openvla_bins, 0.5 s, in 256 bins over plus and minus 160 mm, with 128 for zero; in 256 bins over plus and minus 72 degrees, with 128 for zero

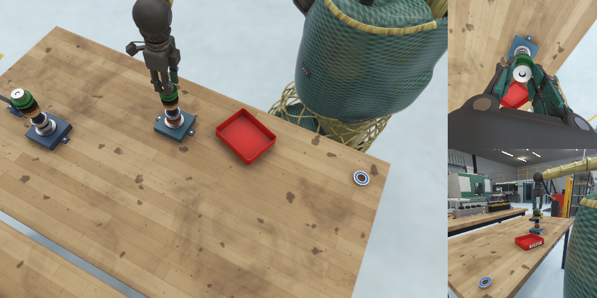R -165 -190 949, -2 48 87, 31 -83 47, 34. Camera 966, 1 -49 -87

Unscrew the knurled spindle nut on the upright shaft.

128 128 127 129 78 38 55
